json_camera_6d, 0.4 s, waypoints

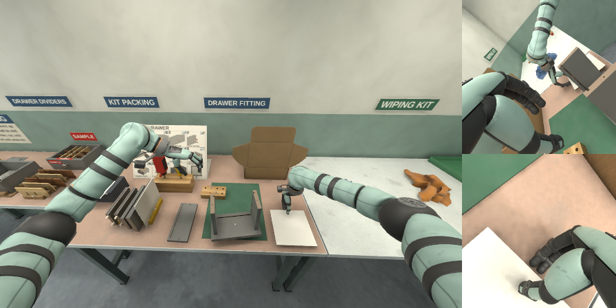R 250 252 694, -1 100 7, 3 -7 100, 21, tips 13 23 105, 17 56 105, 3 56 105. L -140 61 552, 27 76 59, -96 28 8, 40, tips 13 -13 104, 17 -66 105, 4 -65 105. Base. Camera 630, 0 -81 -59
{"right": {"position": [0.250, 0.252, 0.694], "rotation": [-0.999, -0.016, 0.030, 0.031, -0.072, 0.997], "gripper": 0.021, "thumb": [0.013, 0.023, 0.105], "index": [0.017, 0.056, 0.105], "middle": [0.003, 0.056, 0.105]}, "left": {"position": [-0.140, 0.061, 0.552], "rotation": [0.103, 0.583, -0.806, -0.958, 0.276, 0.077], "gripper": 0.040, "thumb": [0.013, -0.013, 0.104], "index": [0.017, -0.066, 0.105], "middle": [0.004, -0.065, 0.105]}, "base": [0.000, 0.000, 0.000]}

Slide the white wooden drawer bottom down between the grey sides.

{"right": {"position": [0.250, 0.259, 0.688], "rotation": [-0.999, -0.017, 0.031, 0.032, -0.073, 0.997], "gripper": 0.021, "thumb": [0.013, 0.023, 0.105], "index": [0.017, 0.057, 0.105], "middle": [0.003, 0.056, 0.105]}, "left": {"position": [-0.140, 0.061, 0.552], "rotation": [0.103, 0.583, -0.806, -0.958, 0.276, 0.077], "gripper": 0.040, "thumb": [0.013, -0.013, 0.104], "index": [0.017, -0.066, 0.105], "middle": [0.004, -0.066, 0.105]}, "base": [0.000, 0.000, 0.000]}
